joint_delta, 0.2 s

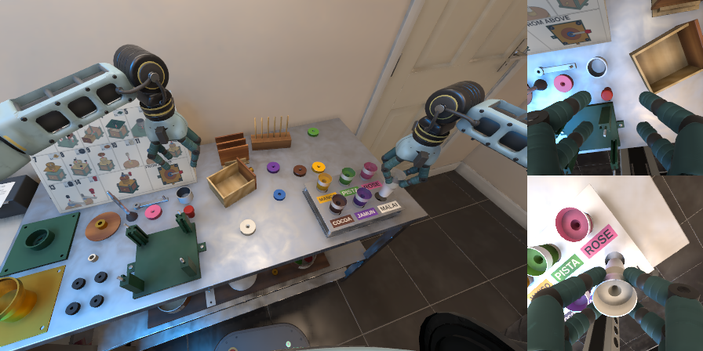R joints 74 81 -74 102 -92 91 -39, 438 -417 984, 0 1 -100, -49 -87 -1, 16, tips 19 -16 130, 19 16 130, -19 16 130, -19 -17 130. L joints 93 33 -85 83 -89 96 -39, 532 145 1039, 0 0 -100, 0 -100 0, 48, tips 19 32 131, 19 -32 131, -19 -32 131, -19 32 131. Torso joints 726. Base. Head -8 50. Camera 130 -12 1421, 64 -9 -77, -14 -99 0

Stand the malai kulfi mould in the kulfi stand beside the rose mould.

R459490477489478440500485t500508498i500487495m500488495r500512495 L500500500500500500500501t500500500i500500500m500500500r500500500 B500500500
